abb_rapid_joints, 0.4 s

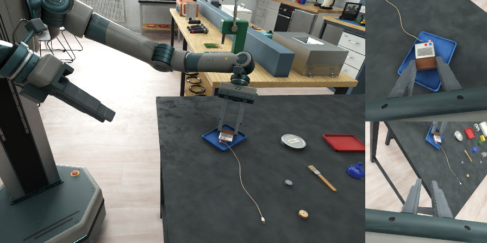R joints 86 19 -79 102 -100 57 -27, 618 154 211, 21 67 -71, 88 19 44, 22. L joints 40 52 -9 56 -93 92 -75, 665 571 23, 35 -58 -73, -85 -53 2, 45. Torso joints 663. Camera 1070 -23 498, -62 57 -54, 65 76 5
T_ROB_R: MoveAbsJ [86.0,18.6,-78.6,101.9,-100.2,56.7,-26.8], vmax, fine, tool0;
T_ROB_R: g_MoveTo 21.9;
T_ROB_L: MoveAbsJ [40.4,52.1,-9.0,55.9,-92.7,91.7,-74.7], vmax, fine, tool0;
T_ROB_L: g_MoveTo 45.0;
Set_torso [662.9];

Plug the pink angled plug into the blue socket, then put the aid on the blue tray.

T_ROB_L: MoveAbsJ [39.9,52.2,-8.8,56.4,-92.7,91.3,-74.9], vmax, fine, tool0;
T_ROB_L: g_MoveTo 57.0;
